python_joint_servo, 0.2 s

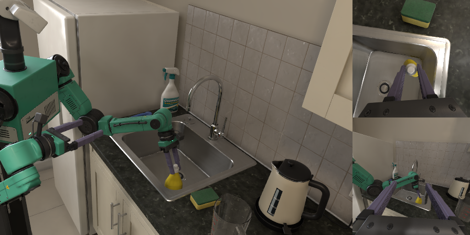R joints -12 15 28 137 -79 80 -48, 340 -98 510, 43 90 -7, 90 -43 0, 80. L joints 31 -4 -3 78 9 -86 155, 591 171 203, 36 -21 -91, -50 -87 0, 30. Torso joints 866. Camera 692 -860 1019, -10 87 -48, 98 17 10
right.servo_j([-0.217, 0.268, 0.485, 2.396, -1.374, 1.391, -0.840])
right.gripper.move(0.080)
left.servo_j([0.537, -0.061, -0.050, 1.357, 0.157, -1.509, 2.707])
left.gripper.move(0.030)
torso.move(0.866)

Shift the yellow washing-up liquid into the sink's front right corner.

right.servo_j([-0.219, 0.267, 0.487, 2.399, -1.373, 1.392, -0.840])
left.servo_j([0.538, -0.063, -0.050, 1.364, 0.155, -1.516, 2.708])
left.gripper.move(0.070)
